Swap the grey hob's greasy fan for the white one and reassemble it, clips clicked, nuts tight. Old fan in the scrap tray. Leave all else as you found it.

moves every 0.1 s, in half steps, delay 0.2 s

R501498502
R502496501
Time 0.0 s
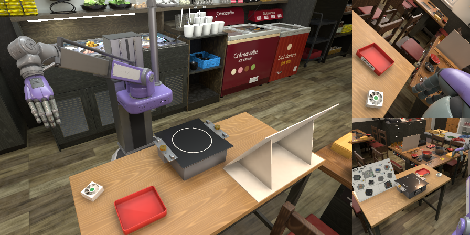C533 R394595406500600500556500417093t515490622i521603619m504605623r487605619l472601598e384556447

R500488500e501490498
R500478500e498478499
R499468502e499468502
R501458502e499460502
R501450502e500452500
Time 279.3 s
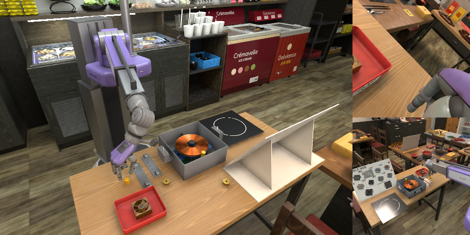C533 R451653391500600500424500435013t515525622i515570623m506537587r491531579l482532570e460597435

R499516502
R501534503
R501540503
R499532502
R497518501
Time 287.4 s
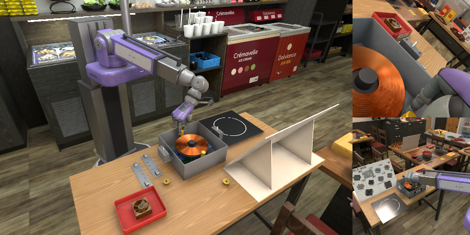C533 R506645450497600497424496435000t515535622i516563622m507533572r492529565l483531558e506591487

Rt500499500i500501500l499500500
Rt500499500i500501500r499500500l499500500
Rt500497500i500503500
Rt500493500i500506501m500501503r499500503l501500504
Rt500493500m500501507l501499506
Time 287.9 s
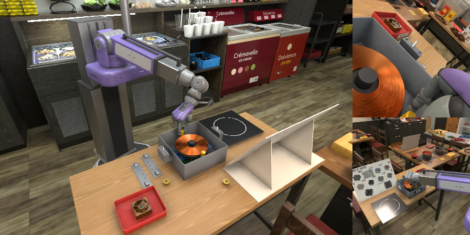C533 R506645450497600497424496435001t515533622i516565623m507533572r493529565l482531558e506591487

Ri500503500m500502506r500499506l501500506
Rm499502509r500500506l500501507
Rt500499500i499500500m499502507r499501503l500502506
Rr499501503l500501504
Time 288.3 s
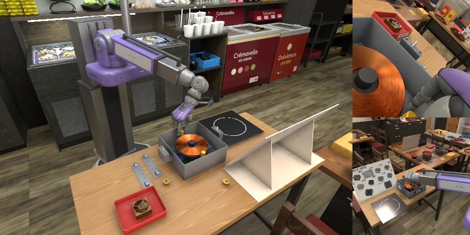C533 R506645450497600497424496435011t515526622i516570623m507534579r492528571l483530563e506591487

R498490499501500498500m500501503r499501502
R498480499502500496500r500501503l500501502
R498468499505500496500l500501502
R499464502505500496500m500500501r500501502l500501502
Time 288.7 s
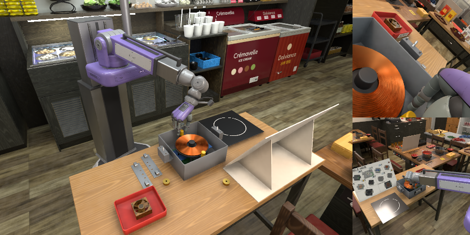C533 R506644450497600497424496435013t515526622i515570623m506536585r491530576l482531568e505590486

R507470508l500501502
R516484517
R520498522
R520506522
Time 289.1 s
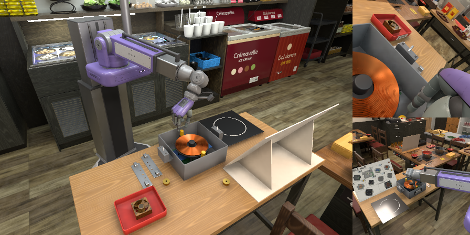C533 R506639450500600500424499435013t515526622i515570623m506536587r491531578l482532570e505585486

R511512514
R503512506
R499512502501500498500
R498512499
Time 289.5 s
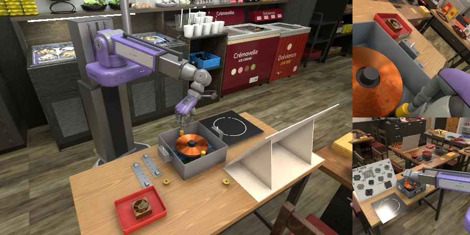C533 R510640454499600499424499435013t515526622i515570623m506536587r491531578l482532570e508586489

R498518499
R498520499i501499500
R500522500
hold
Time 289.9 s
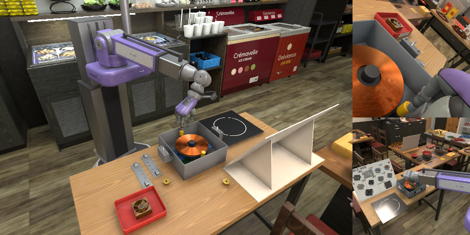C533 R510641454499600499424499435013t515526622i515570623m506536587r491531578l482532570e508587489

hold
hold
R500514500i501499499
R500504500
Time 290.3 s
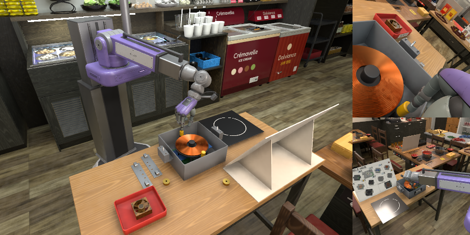C533 R510641454499600498424498435013t515526622i515570623m506536587r491531578l482532570e509587490

R501494498
R499486497
R498486499i500499500
Ri499500501
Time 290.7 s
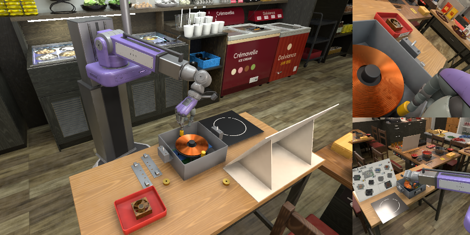C533 R511640454499600499424499435012t515526622i516570622m506536587r491531578l482532570e509587490

hold
hold
hold
R513482505500486500500
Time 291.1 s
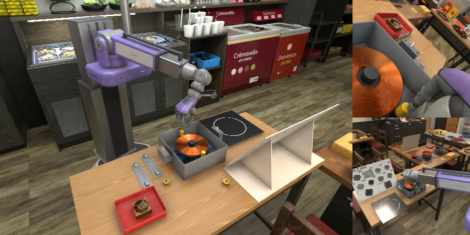C533 R510639454500600500424500435012t515526622i515570623m506536587r491531578l482532570e508585489

R532466512500470500500
R556462522500446500500
R573472529500430500500
R583478532500420500500
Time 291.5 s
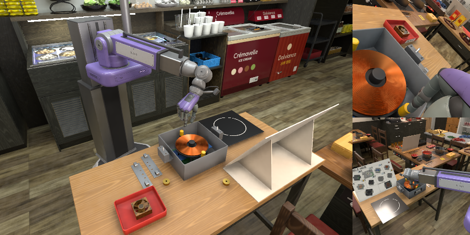C533 R515635456500600500433500426012t515526622i515570623m506536587r491531578l482533570e509583491

R584480533501420498500
R584482533501418498500
R585482531499418497500
R584482533499418497500
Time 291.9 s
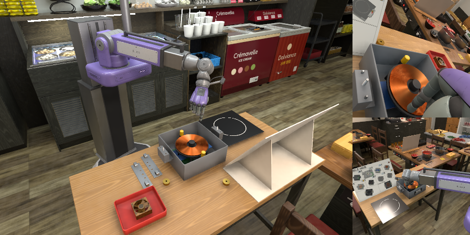C533 R531631462499600500479500402012t515526622i515570623m506536587r491531578l482533570e511579501

R583482532499422497500
R571484528501432498500
R555488520502446496500
R532492512502468496500
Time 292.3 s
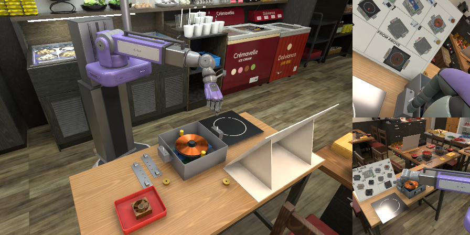C533 R547628468499600499531500405012t515526622i515570623m506536587r491531578l482533570e513576505

hold
R500498500501496498500
hold
hold
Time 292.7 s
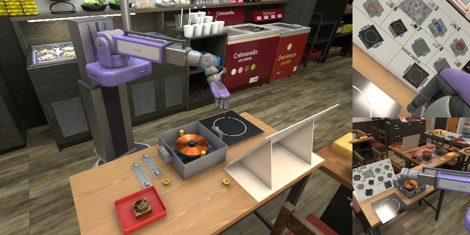C533 R553627470500600500549500413012t515526622i515570623m506536587r491531578l482533570e514575504

hold
B498502500
B492509500
B483519500
B474529500
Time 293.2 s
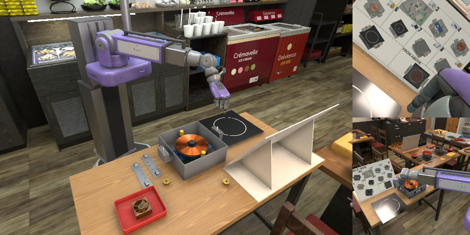C533 R553627470500600500549500413012t515526622i515570623m506536587r491531578l482533570e514575504

B468535499
B464540499
B462542500
B463541500
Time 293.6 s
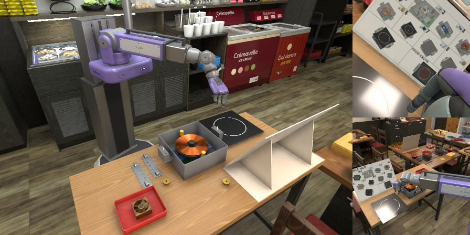C533 R553627485500600500549500413012t515526622i515570623m506536587r491531578l482533570e514575518

B466537500
B472530500
B480522500
B489512500
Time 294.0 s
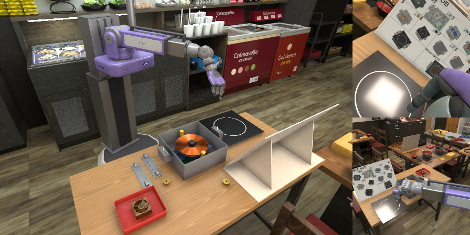C533 R555626508500600500549500413012t515526622i515570623m506536587r491531578l482533570e515575541

hold
hold
hold
hold
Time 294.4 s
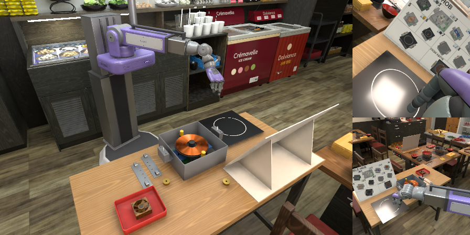C533 R554626516500600500549500413012t515526622i515570623m506536587r491531578l482533570e515575549

hold
hold
hold
Rt500498500i500503500m500501501
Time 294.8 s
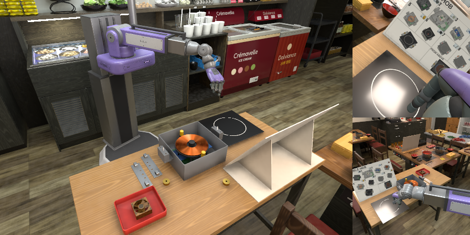C533 R555627515500600500549500413012t515526622i515570623m506536587r491531578l482533570e515575549

Rt500490502i501512500m499506510r499502504l500500502
Rt500478502i502522499m498522528r498511526l498506516
Rt500471500i505526497m498552534r495541542l494526532
Rt500475498i505522496m499558524r497565534l490553530
Rt500485498i504513497m500545508r499556515l492559512
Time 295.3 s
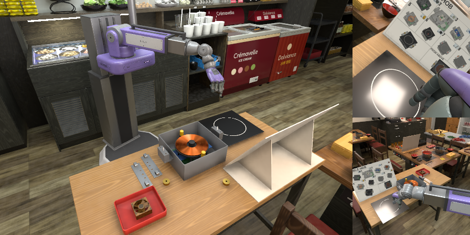C533 R555627515500600500549500413042t515511624i516586623m505550607r489537596l480535581e515575549

Rm500522500l496538498
Rm500508499r500512498l501515495
Ri501500500m500501500r500507498l500506497
R497502501495500497500t500503500i500496501m500496500r500500499l500498501
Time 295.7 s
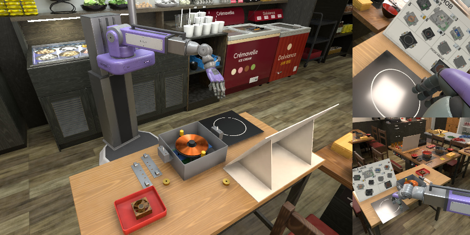C533 R555627515500600500549500413093t515491622i521603619m504604623r488599621l472595602e515575549

R495510502486500493500t500507500i500493502m500492500r500494499l500496502
R493520505476500485500t500510500i500491503m500490500r500490500
R492526507469500482500t500511500i500493502m500489500r500490500l500495502
R492528507465500480500t500511500i500494502m500489500r500490500l500494502
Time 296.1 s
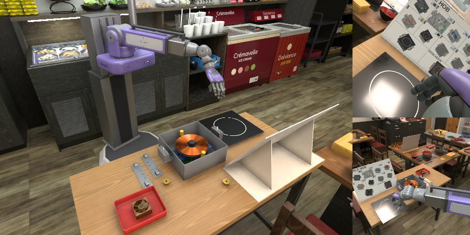C533 R554629515504600492549491413085t515497622i521597621m504597623r488596620l472593603e513579552

R494528508465500480500t500511500i500493501m500489500r500489500l500493502
R493530510465500480500t500509500i500491501m500489500r500490500l500494502
R494530508464500479500t500507500i500490501m500489500r500490500l500496502
R494530508464500479500t500506500i500490500m500489500r500490500l500495501
